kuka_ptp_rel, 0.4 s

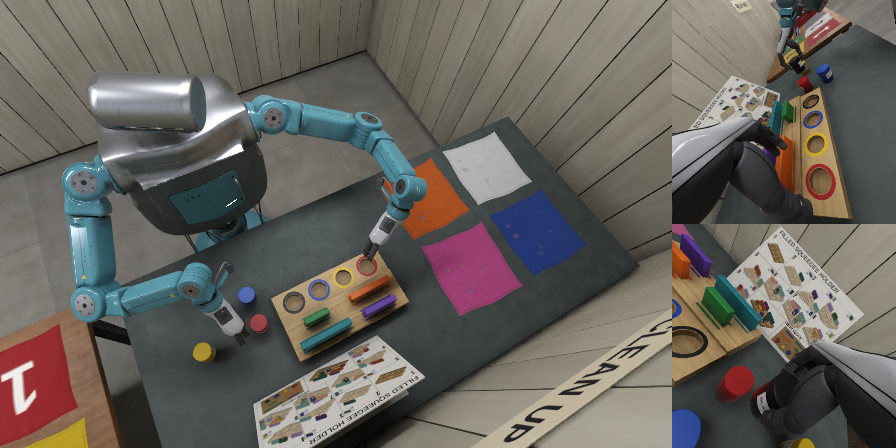R joints 61 27 -60 115 30 -93 58, 501 -82 929, 0 0 -100, 99 14 0, 43, tips 15 16 124, 21 73 125, 4 74 125. L joints 43 64 -19 92 96 -82 -46, 479 382 974, 0 0 -100, -50 87 0, 75, tips 15 -2 124, 21 -92 125, 4 -92 126. Torso joints 294. Base. Camera 761 25 2016, -34 24 -91, 48 88 6

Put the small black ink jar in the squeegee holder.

R: PTP_REL {A1 3.14, A2 -13.86, A3 -4.93, A4 -9.02, A5 -4.47, A6 -3.45, A7 4.75}
R: GRIP(28.1)
L: PTP_REL {A1 0.00, A2 0.03, A3 0.02, A4 0.06, A5 0.02, A6 0.00, A7 0.05}
L: GRIP(75.1)
